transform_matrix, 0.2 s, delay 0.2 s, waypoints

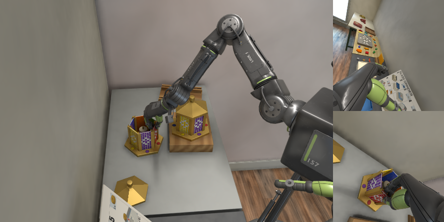R 217 -631 113, -14 -8 -99, 55 -83 -1, 2, tips 15 38 125, 24 55 126, 7 54 127, -10 43 56, -22 42 51. L 459 1 477, 60 -70 -38, -71 -69 16, 96, tips 15 12 123, 21 -106 124, 4 -106 125, -13 -107 122, -28 -104 102. Base. Camera 832 53 985, -54 -54 -65, -71 71 0
right matrix: 0.820 0.554 -0.142 0.217 0.548 -0.832 -0.081 -0.631 -0.163 -0.012 -0.987 0.113; gripper: 0.002; thumb: 0.015 0.038 0.125; index: 0.024 0.055 0.126; middle: 0.007 0.054 0.127; ring: -0.010 0.043 0.056; little: -0.022 0.042 0.051
left matrix: 0.372 -0.708 0.600 0.459 -0.173 -0.688 -0.705 0.001 0.912 0.158 -0.378 0.477; gripper: 0.096; thumb: 0.015 0.012 0.123; index: 0.021 -0.106 0.124; middle: 0.004 -0.106 0.125; ring: -0.013 -0.107 0.122; little: -0.028 -0.104 0.102
base: 0.000 0.000 0.000

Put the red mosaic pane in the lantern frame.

right matrix: 0.820 0.554 -0.140 0.217 0.550 -0.832 -0.075 -0.630 -0.158 -0.016 -0.987 0.123; gripper: 0.010; thumb: 0.014 0.032 0.125; index: 0.024 0.060 0.126; middle: 0.007 0.059 0.127; ring: -0.010 0.043 0.055; little: -0.021 0.041 0.052
left matrix: 0.371 -0.708 0.600 0.458 -0.172 -0.688 -0.705 0.001 0.912 0.159 -0.377 0.477
